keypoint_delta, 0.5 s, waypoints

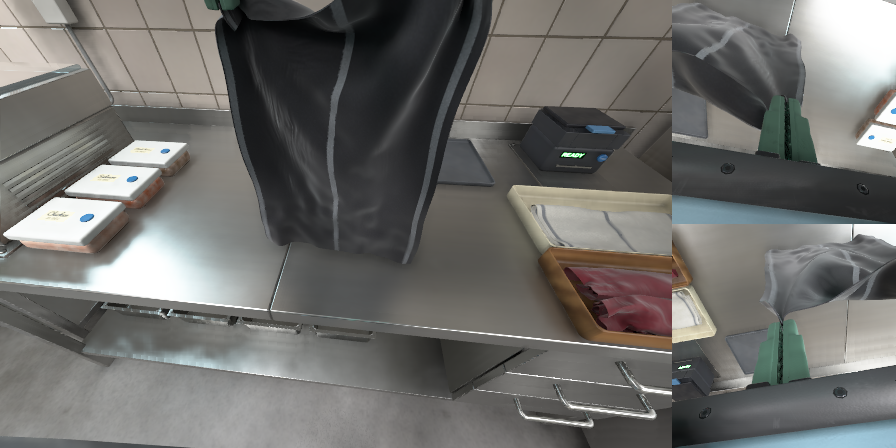R 104 -31 268, 1 99 14, -100 0 7, 2. L -99 10 288, 1 99 14, -100 0 8, 2. Base. Head 3 46. Camera 403, 0 72 70, 100 0 0

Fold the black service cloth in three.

R498477489498497521507497520 L499480489506496519497496520
